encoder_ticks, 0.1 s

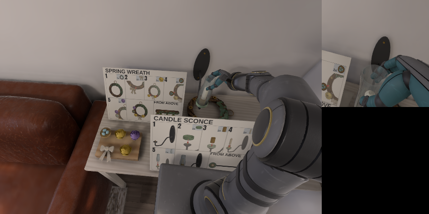R joints -29 5 -46 122 74 38 -53, 494 17 295, 10 56 -82, 99 -12 3, 37, tips 13 13 104, 17 62 105, 4 64 106. Torso joints 575. Base. Camera 11 167 776, 57 7 -82, 12 -99 0
1715,2108,1524,3440,2889,2480,1449,37,13,13,104,17,62,105,4,64,106,575,0,0,2048

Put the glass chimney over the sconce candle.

1718,2117,1527,3443,2907,2481,1433,22,14,27,102,18,54,104,4,59,105,575,0,0,2048
